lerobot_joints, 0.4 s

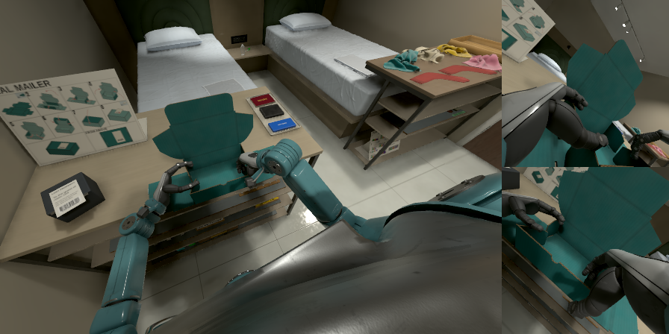R joints 9 16 -15 129 12 -87 26, 424 -162 73, 0 17 -99, 100 4 0, 58, tips 15 10 124, 21 83 125, 4 83 125. L joints 19 2 -12 69 107 -46 -23, 517 0 77, -2 -100 -3, -99 3 -13, 68, tips 22 -6 125, 21 -90 126, 7 -89 125. Torso joints 316. Base. Head -27 53. Camera 129 -33 563, 53 -27 -80, -45 -89 0
{"right_j1.pos": 8.8, "right_j2.pos": 16.1, "right_j3.pos": -15.3, "right_j4.pos": 129.0, "right_j5.pos": 12.5, "right_j6.pos": -87.4, "right_j7.pos": 25.7, "right_grip.pos": 60, "right_thumb_x.pos": 14.9, "right_thumb_y.pos": 10.4, "right_thumb_z.pos": 124.3, "right_index_x.pos": 20.6, "right_index_y.pos": 83.2, "right_index_z.pos": 125.1, "right_middle_x.pos": 4.2, "right_middle_y.pos": 82.9, "right_middle_z.pos": 125.0, "left_j1.pos": 19.2, "left_j2.pos": 2.0, "left_j3.pos": -11.9, "left_j4.pos": 69.4, "left_j5.pos": 107.5, "left_j6.pos": -45.6, "left_j7.pos": -22.6, "left_grip.pos": 71, "left_thumb_x.pos": 22.0, "left_thumb_y.pos": -6.3, "left_thumb_z.pos": 124.7, "left_index_x.pos": 20.8, "left_index_y.pos": -89.6, "left_index_z.pos": 125.7, "left_middle_x.pos": 7.3, "left_middle_y.pos": -89.4, "left_middle_z.pos": 124.9, "t1.pos": 315.5, "forward.pos": 0.0, "left.pos": 0.0, "turn_left.pos": 0.0, "pan.pos": -26.9, "tilt.pos": 53.3}

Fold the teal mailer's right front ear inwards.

{"right_j1.pos": 6.8, "right_j2.pos": 20.2, "right_j3.pos": -9.8, "right_j4.pos": 126.0, "right_j5.pos": 18.7, "right_j6.pos": -82.3, "right_j7.pos": 22.5, "right_grip.pos": 60, "right_thumb_x.pos": 14.9, "right_thumb_y.pos": 10.5, "right_thumb_z.pos": 124.3, "right_index_x.pos": 20.6, "right_index_y.pos": 83.0, "right_index_z.pos": 125.1, "right_middle_x.pos": 4.2, "right_middle_y.pos": 83.6, "right_middle_z.pos": 124.9, "left_j1.pos": 19.4, "left_j2.pos": 1.7, "left_j3.pos": -11.6, "left_j4.pos": 67.8, "left_j5.pos": 107.7, "left_j6.pos": -46.0, "left_j7.pos": -23.3, "left_grip.pos": 74, "left_thumb_x.pos": 15.5, "left_thumb_y.pos": -3.3, "left_thumb_z.pos": 124.9, "left_index_x.pos": 20.7, "left_index_y.pos": -89.1, "left_index_z.pos": 125.7, "left_middle_x.pos": 4.1, "left_middle_y.pos": -90.2, "left_middle_z.pos": 124.9, "t1.pos": 315.1, "forward.pos": 0.0, "left.pos": -0.1, "turn_left.pos": 0.0, "pan.pos": -26.9, "tilt.pos": 53.3}
